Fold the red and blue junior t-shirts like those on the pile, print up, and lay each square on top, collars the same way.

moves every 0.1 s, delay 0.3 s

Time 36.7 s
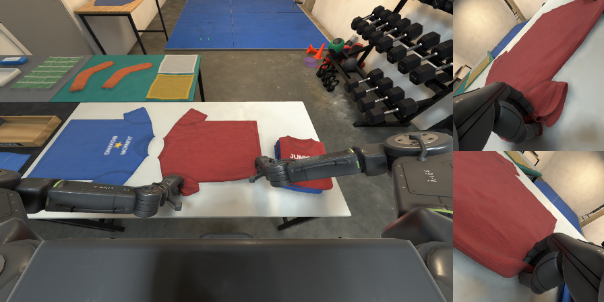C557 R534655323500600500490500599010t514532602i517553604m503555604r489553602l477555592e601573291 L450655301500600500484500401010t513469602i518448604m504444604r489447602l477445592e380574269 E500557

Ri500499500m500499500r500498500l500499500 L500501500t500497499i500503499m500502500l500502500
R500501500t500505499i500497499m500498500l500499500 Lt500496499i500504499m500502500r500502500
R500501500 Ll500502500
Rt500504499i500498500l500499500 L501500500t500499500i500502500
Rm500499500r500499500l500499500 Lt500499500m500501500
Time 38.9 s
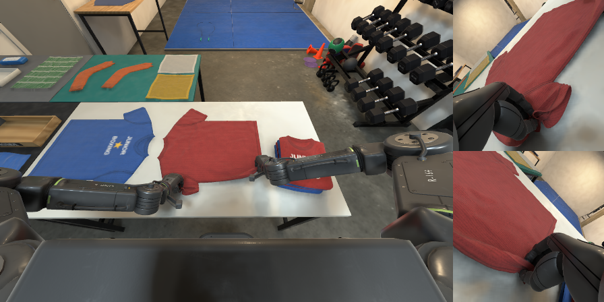C557 R534655325500600500490500599002t513534602i518548605m504550604r489547603l477549591e601573292 L450655303500600500484500401001t513466602i517452604m504452604r489455602l476453592e381573270 E500557

R501499500m500498500l500499500 L501499500t501494498i500505499
R501498500499500500500 L501496501l500501500e501496504
R500496501497500500500 L501493503499500500500
R500495502496500500500r500499500 L500490504498500501500t501493498r500501500
R500493502495500500500i500496498 L500487506
R500493502495500500500 L500485507497500501500
R500492502494500500500 L500484508i500506498m500501499r500501500l501501500
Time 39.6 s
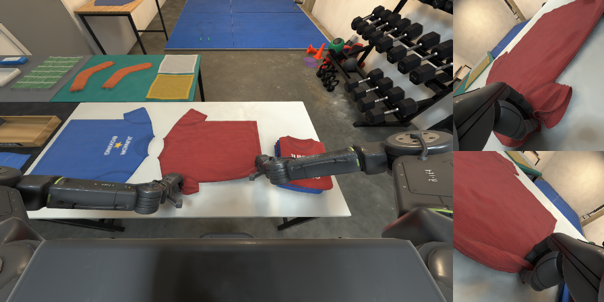C557 R534654325500600498489502599002t513535602i518549605m503550605r489547603l477548591e601571292 L450654303500600499484499401001t513466603i517453605m504452604r489455602l476454592e381572271 E500557

R500492503494500500500t500506498i500496499 L500484508497500500500
R500493503494500499500 L500486507497500500500
R500494502495500499500 L500488506m500501500
R500495501e497491505 L501491504498500501500
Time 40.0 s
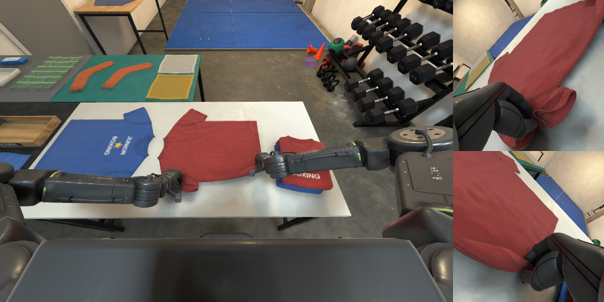C557 R534652326500600492490508599002t513535602i518549604m503550605r489546603l477548591e601569293 L450649306499600496484496401000t513465603i518452605m504452604r489456602l477454592e380569271 E500557

R500497500498500500500l500499500
L501497500
hold
L500499499
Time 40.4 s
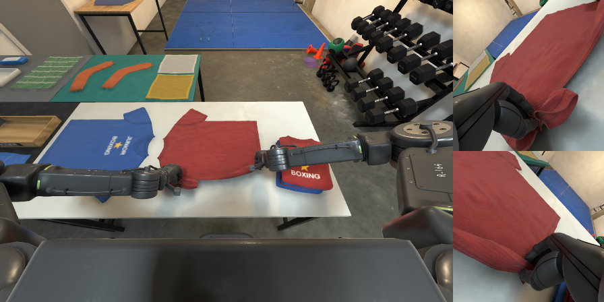C557 R534650326501599487490513599002t513535602i518549605m503550605r489546603l477548591e600566294 L450645308499600494484493401000t513465603i518453605m504452604r489456602l477455592e380567272 E500557

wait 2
R501498500499500500500 L500497501
L500494503499500500500
R501497501498500500500 L500491506498500500500
R500496501497501499500 L500490508
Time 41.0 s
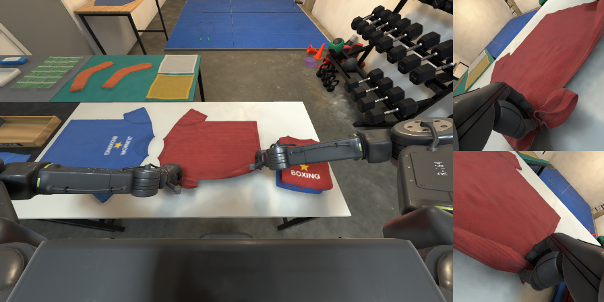C557 R534650326501599486490514598002t513535602i518549605m503550605r489546603l477547591e600566294 L450645308498600493484493401000t513465603i518453605m504452604r489456602l477455592e380566272 E500557

R500496502496501499500 L500489509497499500500
R500495502496501499500 L500487511497499500500
R500496503495500500500 L500486511496499501500
R500495503495500500500 L501486512496499501500t501493497
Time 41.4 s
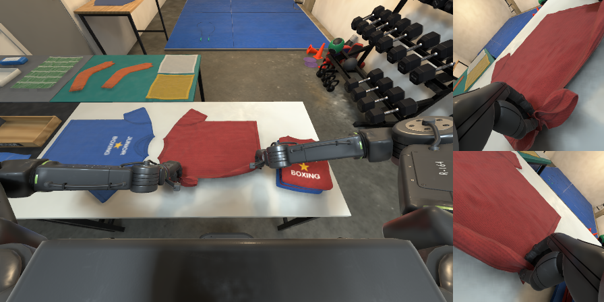C557 R534649327501599484490516598002t513535602i518549605m503550605r489546603l477547591e600564295 L450643310498600491484491402000t513465603i518453605m504452604r489456602l477455592e380564273 E500557

R500495504495500500500 L501486513496499501500e506489511
R500495504494501499500 L501486514495499501500e505488511
R500496504493501499500 L500486515495499501500e504487510
R500496504493501499500 L500487516494498501500e506490511
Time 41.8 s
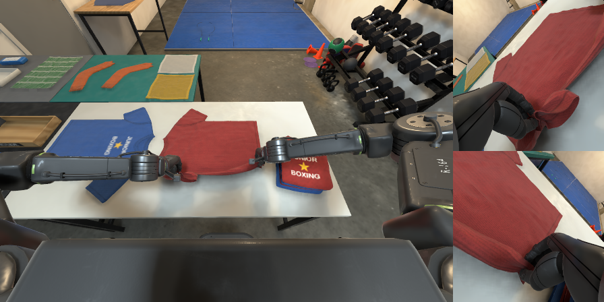C557 R534648328502598478491522597002t513535602i518549605m503550605r489546603l477547591e599563296 L450638314498599487486487402000t513465603i518453605m504452604r489456602l477455592e381561275 E500557

R500496505493501500500 L500488517494498501500e507490512
R500496505492500500500 L500489517494498501500e508489513
R500496505492500499500 L500489518494498501500e509491513
R500496506491500499500 L501490518493498501500e508490513
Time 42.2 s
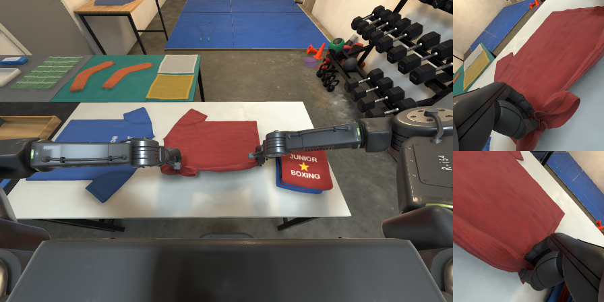C557 R534647329503596471492529595002t513535602i518549605m503550605r489546603l477547591e597561297 L450634319497598481487480403000t513465603i518453605m504452604r489456602l477455592e383558278 E500557

R500497506491501499500 L500491518493498501500
R501497507490501499500 L500492519492498501500
R501498507491501499500 L500493519492497501500
R500498507491501500500 L500495519492497500500
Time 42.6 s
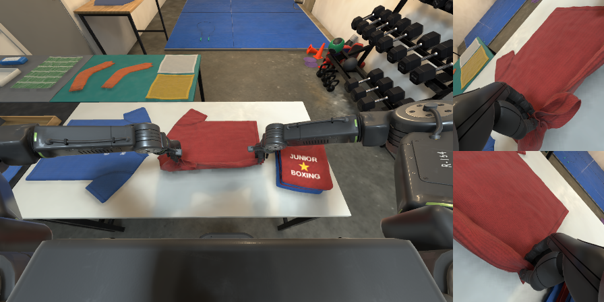C557 R533645331503592462492538592002t513535602i518549605m503550605r489546603l477547591e595559299 L450631325497596473490473404000t513465603i518453605m504452604r489456602l477455592e385554282 E500557

R500499507491501500500 L500498520492497500500
R500500506491501500500 L500502520492498501500
R500501506491502499500 L500506521492498501500
R500502506491502499500e486502508 L500509521492498501500
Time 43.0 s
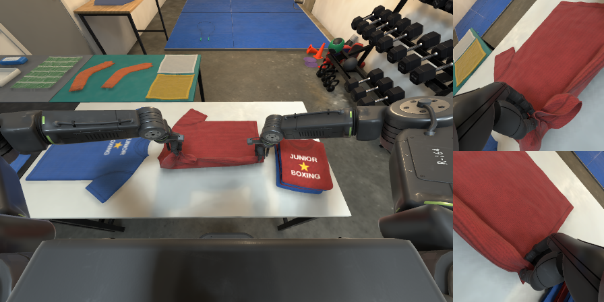C557 R534645333503588452494548587001t513535602i518549605m503550605r489546603l477547591e592559301 L449629331497593464493464407000t513465603i518453605m504452604r489456602l477455592e389553287 E500557

R500503507491502499500 L500512521492497500500
R500503507492502500500 L500514520492497500500
R500504506492501500500 L500515519492498500500
R500503505493501500500m500498499 L500514518493498501500
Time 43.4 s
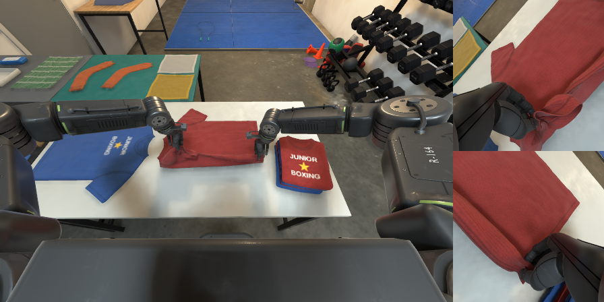C557 R533645335503582443496557582001t513535602i518549605m503550605r489546603l477547591e588559303 L449631338498589455495455411000t513465603i518453605m504452604r489456602l477455592e395554292 E500557

R500503505493501500500 L500514517493498501500
R501504504493501500500 L500514516494498501500
R501504504494501500500 L500515515494499500500
R500504504494501500500 L500515515495499500500
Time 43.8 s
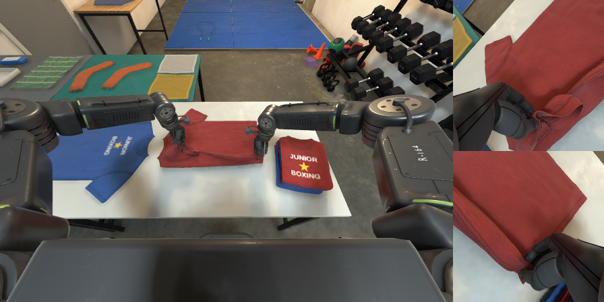C557 R533646337502576435497565576001t513535602i518549605m503549604r489546603l477547591e585562305 L449635344499584446498446416000t513465603i518453605m504452604r489456602l477455592e401558297 E500557

R500504503495501500500 L500515513495499500500
R500504503495501500500 L500514512495499500500
R500504503496500500500 L500514511496499500500
R500504502496500500500 L500513510496499500500
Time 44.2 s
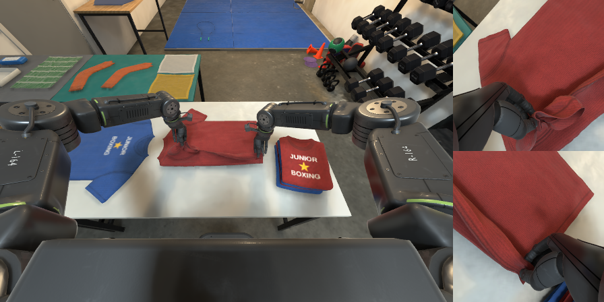C557 R533647339501571430498570571001t513535602i518549605m503549604r489546603l477547591e581564306 L449640349500580440499440420000t513465603i518453605m504452604r489456602l477455592e408562301 E500557

R500504501496500500500 L500513509497499500500
R501503501497500499500 L500511508497499500500
R501502502497500500500 L500510506
R500502501498500500500 L501508504498499500500
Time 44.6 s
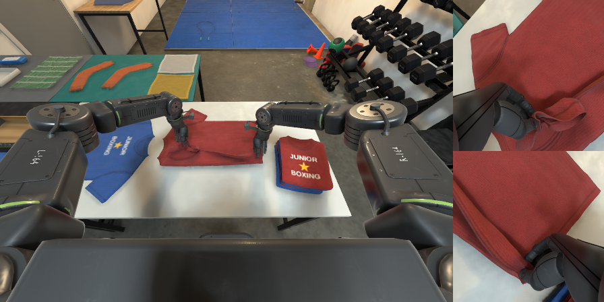C557 R533649340501567426498574567001t513535602i518549605m503549604r489546603l477547591e578567306 L449645353500577436500436423000t513465603i518453605m504452604r489456602l477455592e414567303 E500557

L500505502
hold
hold
hold
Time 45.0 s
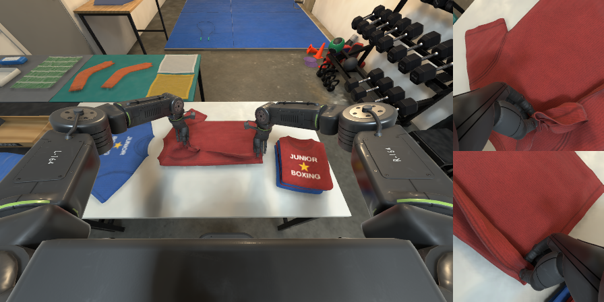C557 R533650340501565424498576565001t513535602i518549605m503549604r489546603l477547591e576568307 L449649356501575434501434425000t513465603i518453605m504452604r489456602l477455592e419570305 E500557

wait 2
Lt501493498
R500498500 L500499500
Rt500503499i499497499m500499500r500501500l500502500 L500499501t501496499i500503499r500498500l500498500
R500497500t500496501i500501500m500502500r500505500l500506500 L500498501t500503501i500499500m500498501r500494500l500495500
R501498500t499491502i500504501m500503501r500507500l500507500 L500498501t500508501i500495500m500495501r500492500l500494500
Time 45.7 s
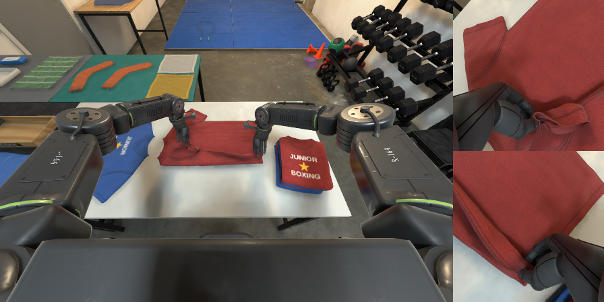C557 R533650340501565424498576565001t513535602i518549605m503549604r489546603l477547591e576568307 L449649356501575433501433425000t513465603i518453605m504452604r489456602l477455592e419570305 E500557

R501498500t500491502i500505501m500504501r500506500l500506500 L500498501i500496500m500497501l500495500
R500498500t500491501i500506500m500504500r500506500l500506500 L501498501t500509501i500493501m500494501r500493500l500494500
R500498500t500496500i500502500m500502500r500503500l500503500 L501498501t500504500i500497500m500498500r500497500
R500497500t500495500i500504500m500504500r500505500l500505500 Lt500506500i500494500m500494500r500494500l500493500
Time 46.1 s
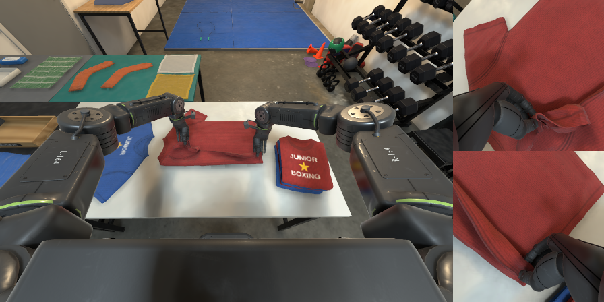C557 R533650341501565424498576565009t513530604i518551605m503551605r489551603l477552591e576568307 L449649357501575433501433425007t513470604i518450605m504449605r489450602l477450592e420570305 E500557

R500498501 L500498501i500496500
R500498502m500503500 L500498502501500500500m500497500l500496500
R500499504502500500500 L500498505502500500500
R500498507504500500500 L500499507504500500500e507498503
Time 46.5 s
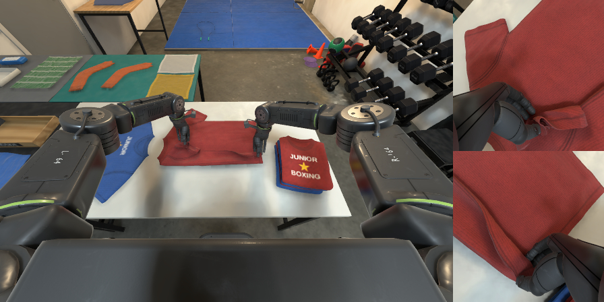C557 R533649341501565424498576565020t513523604i518556605m503555605r489556603l477558592e576568307 L449648357501575433501433425020t513477604i518444605m503444605r489444602l477443592e421570305 E500557

R500498509505500500500 L500499509506500501500
R500498511506500500500 L500498510507500501500
R500498512508500500500 L500498511508501500500
R500498513509500500500 L500497512509501500500
